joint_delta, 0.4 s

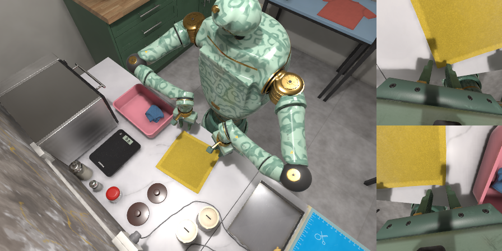R joints 81 23 -101 124 92 -100 112, 330 -40 69, 6 6 -100, 41 -91 -3, 33. L joints 89 48 -114 140 83 -89 108, 304 171 68, 5 -4 -100, -29 -96 2, 31. Torso joints 284. Base. Camera 683 367 1026, -33 -36 -87, -74 68 0

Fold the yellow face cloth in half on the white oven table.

R505519532491528513137499 L520520510505519528212506 B500500500
